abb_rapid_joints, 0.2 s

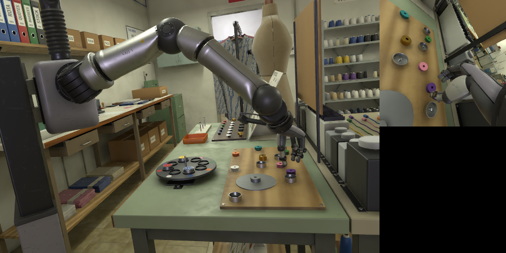R joints 119 32 -36 71 78 -43 -102, 498 -503 41, -1 1 -100, 100 4 -1, 33, tips 13 16 105, 20 62 105, 5 62 105, -9 34 55. Torso joints 805. Base. Camera -76 -975 304, 49 85 -20, 85 -52 -11
MoveAbsJ [118.5,31.9,-36.3,71.1,78.1,-42.8,-102.5], vmax, fine, tool0;
g_MoveTo 33.1;
Set_thumb [12.7,16.4,104.7];
Set_index [20.5,62.1,105.3];
Set_middle [5.3,62.2,105.1];
Set_ring [-8.5,33.7,55.3];
Set_torso [804.9];
Set_base [0.0,0.0,0.0];

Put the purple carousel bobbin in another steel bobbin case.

MoveAbsJ [118.4,32.2,-35.8,70.9,78.6,-42.2,-102.8], vmax, fine, tool0;
g_MoveTo 33.2;
Set_thumb [12.8,16.2,104.7];
Set_index [20.4,61.4,105.3];
Set_middle [5.3,61.5,105.2];
Set_ring [-8.5,33.7,55.4];
Set_base [0.1,0.0,0.0];
